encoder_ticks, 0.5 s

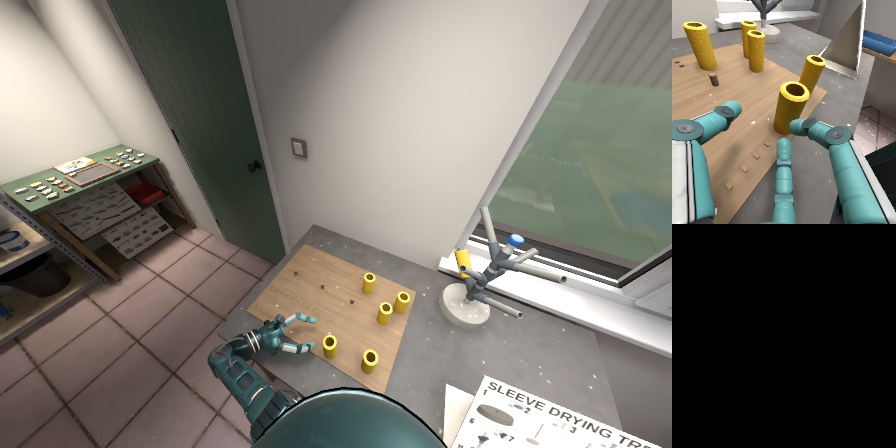R joints -62 18 56 -78 -102 -132, 361 135 90, 15 -89 -43, -96 -3 -29, 48, tips 0 -64 153, 14 8 152, -14 8 153. Torso joints 750. Base. Head 8 43. Camera 112 12 850, 72 10 -68, 14 -99 0
1339,2255,2689,1159,890,544,48,0,-64,153,14,8,152,-14,8,153,750,0,0,2048,2140,2538

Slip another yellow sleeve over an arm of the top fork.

1250,2214,2601,1178,920,408,48,0,-64,153,15,8,152,-14,9,153,750,0,0,2048,2140,2539
